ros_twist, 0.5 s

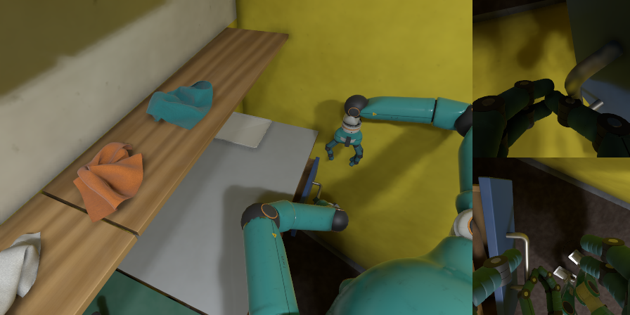R 533 -359 879, -1 1 -100, -75 -66 0, 55, tips 0 -37 145, 12 35 146, -12 35 147. L 478 -237 732, 58 -39 -72, 82 23 53, 0, tips 0 3 143, 12 -5 146, -12 -5 146. Base. Camera 62 293 1659, 64 -30 -71, -49 -87 -7

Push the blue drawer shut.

right_twist: {linear: {x: 0.000, y: 0.000, z: 0.000}, angular: {x: 0.00, y: 0.00, z: 0.00}}
right_gripper: {position: 0.056}
right_thumb: {thumb_x: 0.000, thumb_y: 0.000, thumb_z: 0.000}
right_index: {index_x: 0.000, index_y: 0.000, index_z: 0.000}
right_middle: {middle_x: 0.000, middle_y: 0.000, middle_z: 0.000}
left_twist: {linear: {x: 0.016, y: 0.012, z: 0.001}, angular: {x: 0.00, y: -0.01, z: -0.01}}
left_gripper: {position: 0.000}
left_thumb: {thumb_x: 0.000, thumb_y: 0.000, thumb_z: 0.000}
left_index: {index_x: 0.000, index_y: 0.000, index_z: 0.000}
left_middle: {middle_x: 0.000, middle_y: 0.000, middle_z: 0.000}
cmd_vel: {linear: {x: 0.000, y: 0.000}, angular: {z: 0.000}}
